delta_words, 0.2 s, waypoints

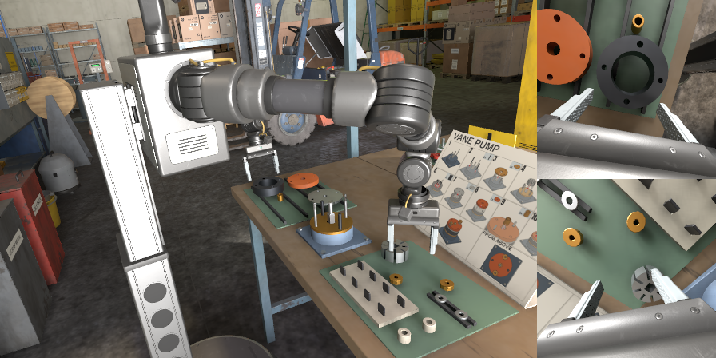R 301 525 781, 0 100 0, -95 0 31, 84. L -76 513 1365, 9 97 -23, -93 1 -36, 110. Base. Camera 575, -4 37 93, 99 11 0

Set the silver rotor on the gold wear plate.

R left 16 up 2 away 24 L left 1 ccw 1 B500500500
